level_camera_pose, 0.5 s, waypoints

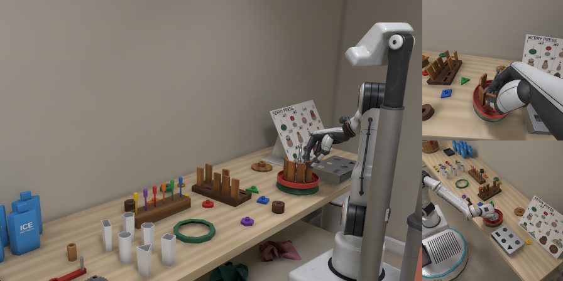R 424 599 1683, -43 88 -19, -52 -7 85, 3, tips 21 54 177, 33 79 178, 9 79 178, -14 60 80, -31 59 73. Base. Camera 734, 1 29 96, 100 -2 0
R606650671457588481448493585003t500500500i500500500m500500500r500500500l500500500 B500500500

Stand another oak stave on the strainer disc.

R606651671456588481448493585000t502518493i499490496m499491496l501499501
